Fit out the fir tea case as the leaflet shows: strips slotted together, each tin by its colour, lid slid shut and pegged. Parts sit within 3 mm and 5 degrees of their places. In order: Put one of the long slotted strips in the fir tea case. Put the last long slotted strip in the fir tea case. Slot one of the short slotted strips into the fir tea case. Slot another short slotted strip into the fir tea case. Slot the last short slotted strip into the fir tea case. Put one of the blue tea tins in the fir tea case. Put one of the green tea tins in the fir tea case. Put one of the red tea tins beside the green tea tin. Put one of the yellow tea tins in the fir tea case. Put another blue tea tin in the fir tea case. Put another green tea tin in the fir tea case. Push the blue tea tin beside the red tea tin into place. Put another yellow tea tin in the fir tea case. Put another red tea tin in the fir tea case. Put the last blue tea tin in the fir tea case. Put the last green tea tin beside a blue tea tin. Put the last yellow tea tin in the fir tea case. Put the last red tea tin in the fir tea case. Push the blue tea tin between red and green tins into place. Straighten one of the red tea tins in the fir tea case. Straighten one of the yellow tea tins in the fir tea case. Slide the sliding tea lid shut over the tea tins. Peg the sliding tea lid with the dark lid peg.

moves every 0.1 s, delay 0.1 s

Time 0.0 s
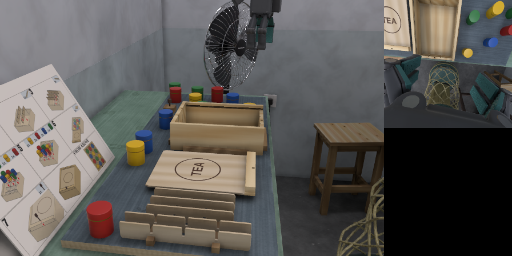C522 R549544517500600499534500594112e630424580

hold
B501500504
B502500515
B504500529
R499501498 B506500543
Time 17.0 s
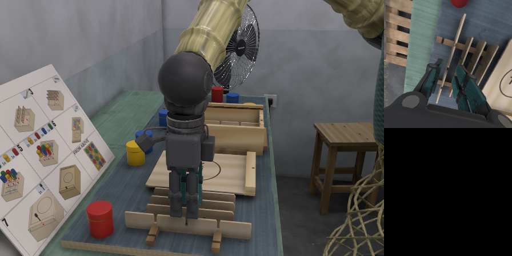C522 R498595394500600500515500599022e548479487

R500518500
R501516500
R501511500
R501507500
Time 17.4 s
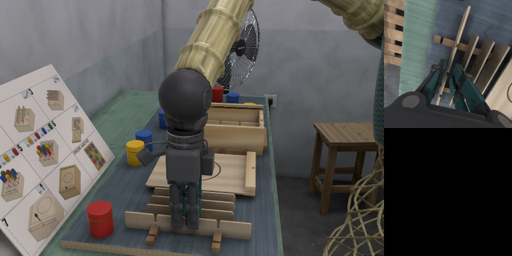C522 R498602394500600500515500599020e547483486

R500504500
hold
hold
R500500500500500501480
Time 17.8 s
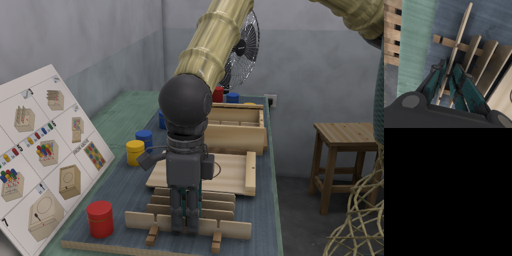C522 R498604394500600500515500599020e547484485

hold
hold
hold
hold
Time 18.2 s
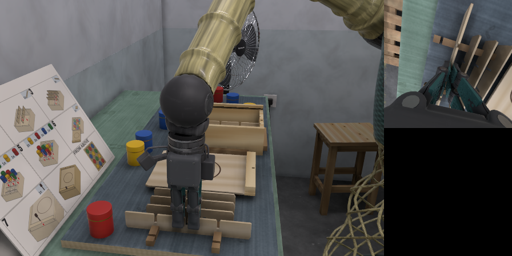C522 R498604394499600500515500599003e547483485

hold
R501494500
R501487500e500495504
R500477500
R500470501
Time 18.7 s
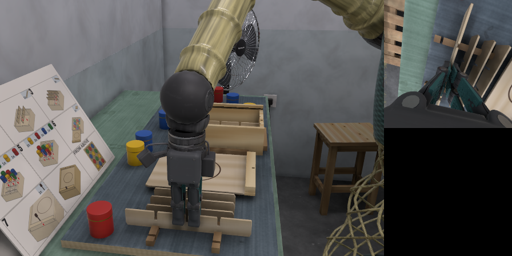C522 R498601394499600500515500599003e547482486

R502462504
R503459510e506475516
R505463524501500499500e505472527
R508472538e505469535
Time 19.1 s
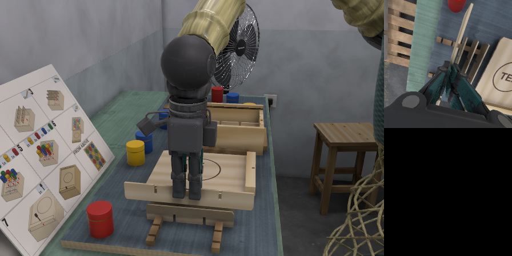C522 R498586396499600500515500599003e550473491

R510484546e504470539
R511493550e503473540
R511499551e503477540
R510500552e504480539
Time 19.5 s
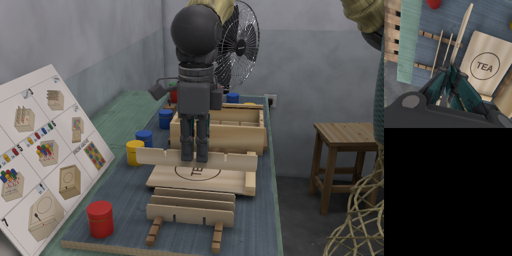C522 R502578415499600500515500599003e552460507

R511501552e506481539
R511500552e507482539
R511500552e507483539
R511500552e508485539
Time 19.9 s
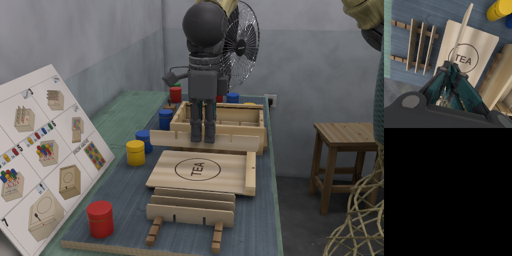C522 R507578437500600500515500599003e554451524

R511500551e509486538
R511500551e510488538
R511500551e511489539
R511500551e512490539
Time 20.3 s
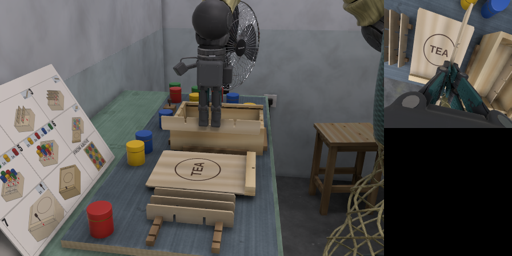C522 R512578460500600500515500599003e558444542

R510499551e514490538
R511500550501500500500e514492538
R510502548e513494536
R509504543e512496531
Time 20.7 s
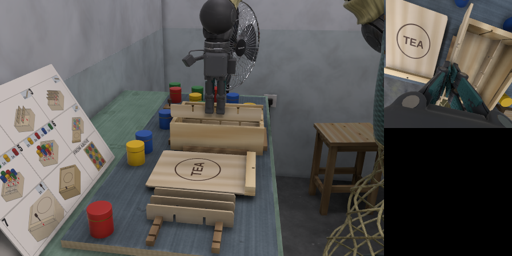C522 R516578482500600500515500599003e564440559

R507506532e507499521
R504507520e503500511
R502507510e500501503
R501505503
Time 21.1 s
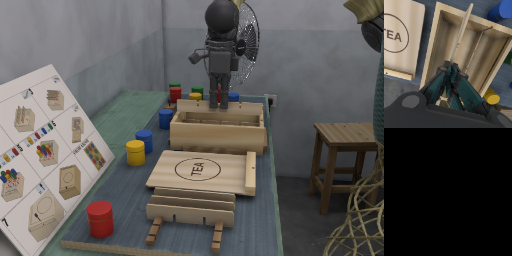C522 R519580497500600500515500599003e567439570

hold
R500500500
hold
hold
hold
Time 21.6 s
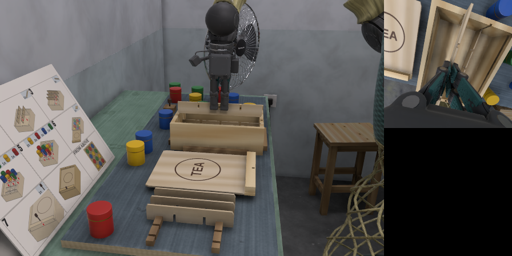C522 R520582498500600501515499599003e567440570

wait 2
R499504500
R499509500
R499512499
R500512499
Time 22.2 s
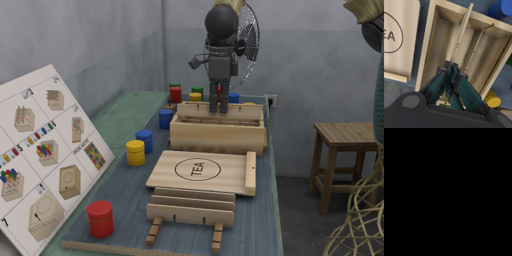C522 R519584498500600501515499599003e566440569

R500513500
R500514500e492507497
R500516500
R500518500
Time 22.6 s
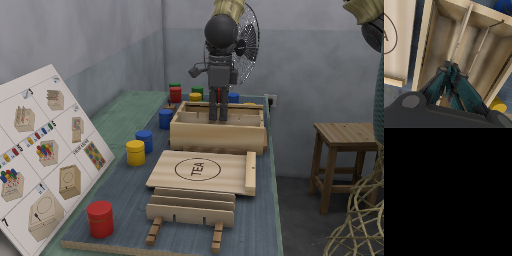C522 R519590498500600501515499599003e563443566

R500519500
R500518500
R500514500
R500511500
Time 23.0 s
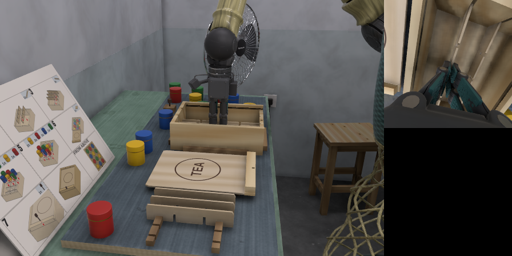C522 R519598498500600501515499599003e559445561

R500508500e495505498
R500506500e496504500
hold
hold
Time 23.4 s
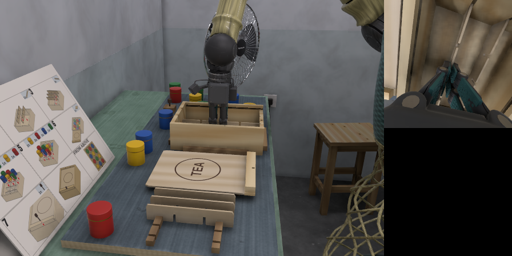C522 R519601498500600500515500599003e557447560

R500502500500500500510
R500502500500500500508
hold
hold
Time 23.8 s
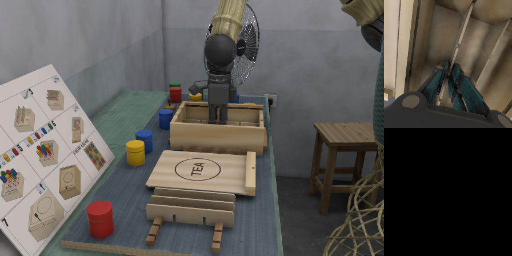C522 R519602498500600500515500599014e556448560

R501499499
hold
hold
hold
R500493500
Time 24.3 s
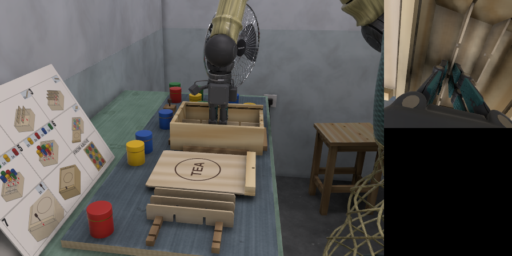C522 R519602498500600500515500599014e557448560

R500484500
R501470500
R501460499e519485520
R499460492e517488516
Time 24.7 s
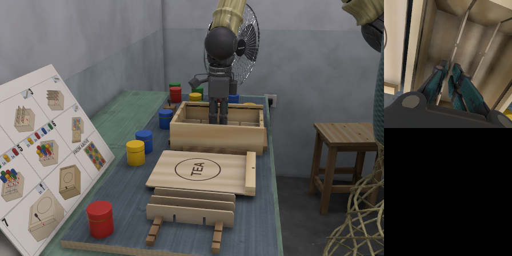C522 R519595498500600500515500599014e560444563

R496467483500500500522e510491503
R492479467e499497484
R490489452e490502468
R489497445e485507459
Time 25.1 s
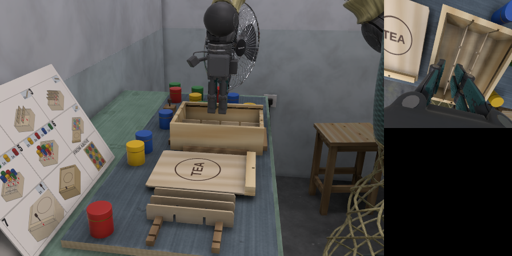C522 R518581490499600500515500599035e565440564

R488499445e485509458
R489500446e485511459
R489500445e487513459
R488500445e488514459
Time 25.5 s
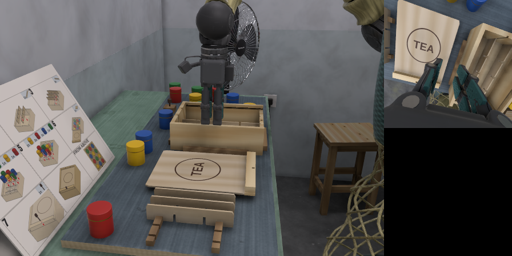C522 R513580467500600501515499599036e559444546

R488501445499500500500e489515459
R488500446e490515460
R489500445e491517460
R489500446e492518460
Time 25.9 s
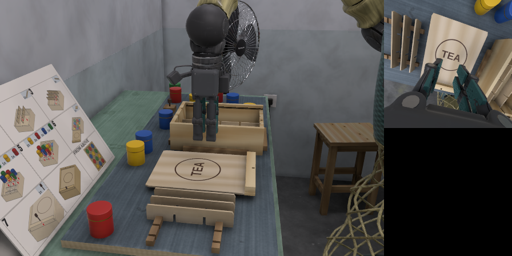C522 R508580443500600501515499599036e554450528

R489501445e494520459
R488502446e494523459
R489505447e495525460
R490516454
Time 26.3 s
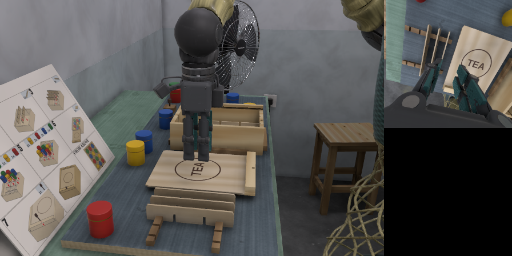C522 R503580419500600501515499599036e551460510

R492526462
R494527476
R497523490
R499515499
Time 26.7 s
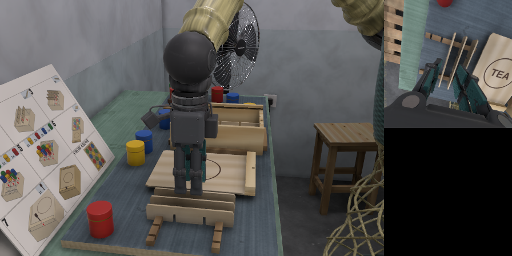C522 R499589402501600501515499599036e549472494

R500509501
hold
hold
hold
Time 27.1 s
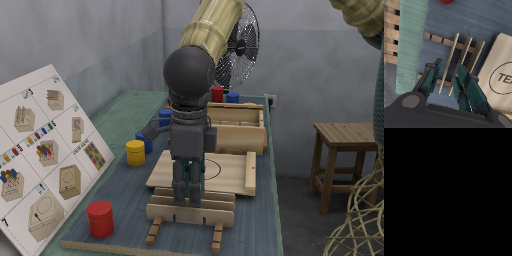C522 R499594402500600500515500599036e548474493

hold
hold
hold
hold
R500506500500500500484
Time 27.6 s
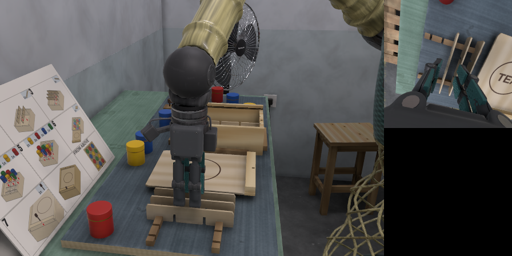C522 R499594402500600500515500599036e548474493

R500514499e495510499
R500519499
R500520500
R501514500
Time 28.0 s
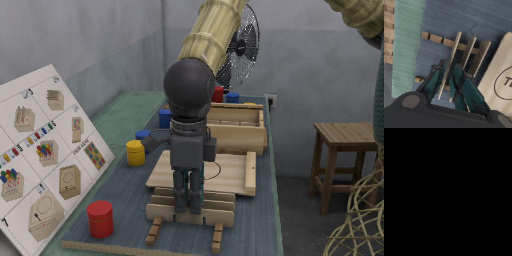C522 R499600402500600500515500599020e547477492

R501508500
R500503500
hold
R500500500500500500480
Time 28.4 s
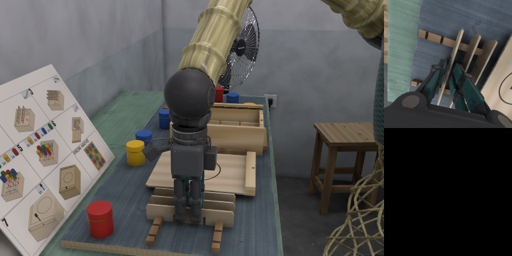C522 R499603402500600500515500599020e546479491

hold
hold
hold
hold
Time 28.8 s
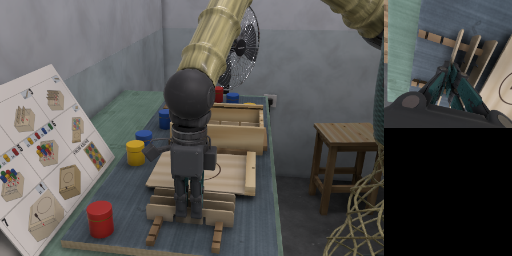C522 R499603402500600500515500599003e546479491

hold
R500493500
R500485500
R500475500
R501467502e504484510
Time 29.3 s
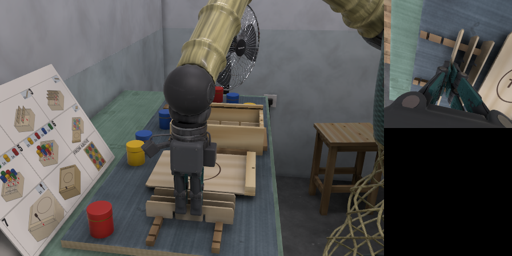C522 R499600402500600500515500599004e547478492

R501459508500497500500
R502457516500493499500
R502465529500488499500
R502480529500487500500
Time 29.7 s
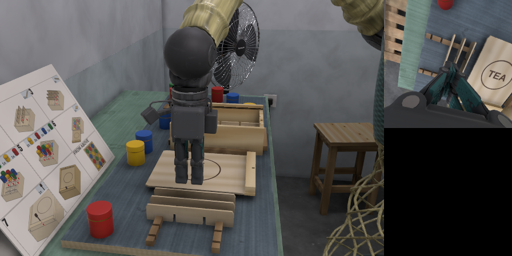C522 R499584405500600500510500599000e549468499

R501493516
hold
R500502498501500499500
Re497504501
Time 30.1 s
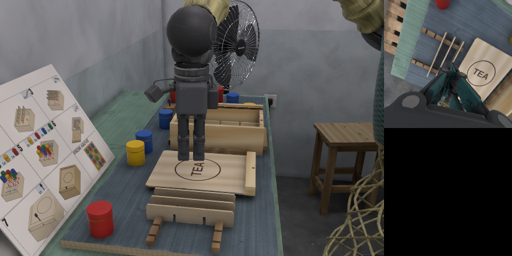C522 R500578413500600500499500600000e549463507

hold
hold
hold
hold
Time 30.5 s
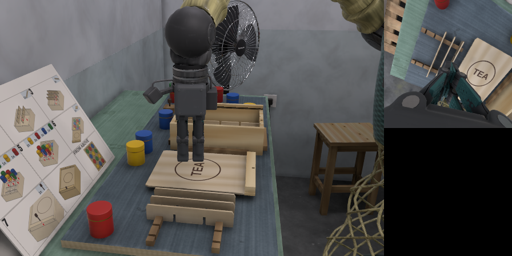C522 R500579413500600500499500600000e549464507

R500500497500502500536
R499502491500504500500
R499508482500507500500
R499514477500509500500
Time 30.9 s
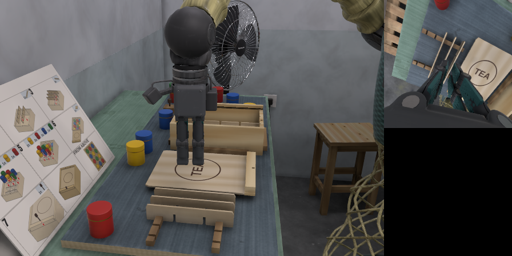C522 R500579411500600500502500600024e549465505

R498522479500509500500
R499528485500507501500e496519482
R500525492e495515490
R500517497499501500500e497509495
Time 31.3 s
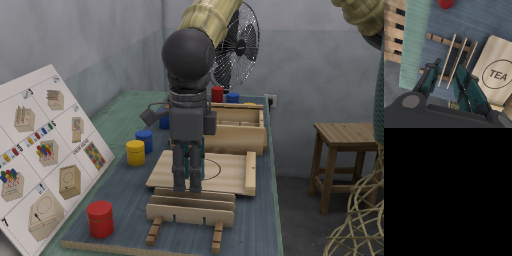C522 R499588403500600501514499599036e548472495

R500509499e499504498
R500505500e499503499
R500502500
hold
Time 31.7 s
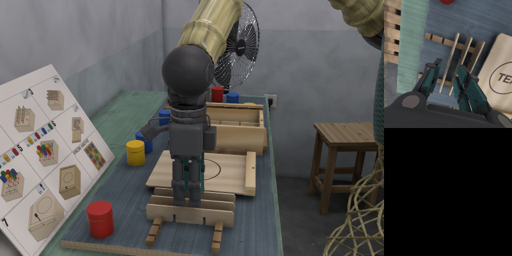C522 R499593402501600500515500599036e547474494

hold
hold
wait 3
R500504500500500501484
R500508500
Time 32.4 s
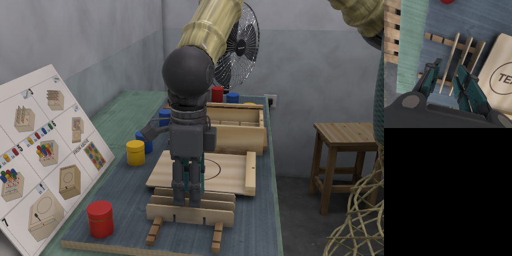C522 R499594402500600500515500599036e547475494

R500514500
R500517500
R500516500
R500511500
